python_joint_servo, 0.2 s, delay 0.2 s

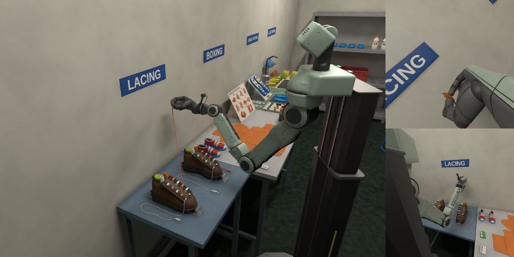R joints 46 27 109 28 -50 65, 670 -416 457, 97 22 -7, 22 -97 8, 0, tips 23 43 129, 25 67 130, 8 54 75, -14 52 67. Torso joints 654. Base. Camera 508 1066 1002, 2 -90 -43, -100 -2 -1
arm.servo_j([0.799, 0.477, 1.898, 0.496, -0.874, 1.127])
arm.gripper.move(0.000)
arm.move_thumb(0.023, 0.043, 0.129)
arm.move_index(0.025, 0.067, 0.130)
arm.move_middle(0.008, 0.054, 0.075)
arm.move_ring(-0.014, 0.052, 0.067)
torso.move(0.654)
base.move(0.000, 0.000, 0.000)

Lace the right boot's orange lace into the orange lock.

arm.servo_j([0.674, 0.489, 2.039, 0.411, -0.936, 1.114])
arm.move_thumb(0.024, 0.056, 0.123)
arm.move_index(0.028, 0.054, 0.122)
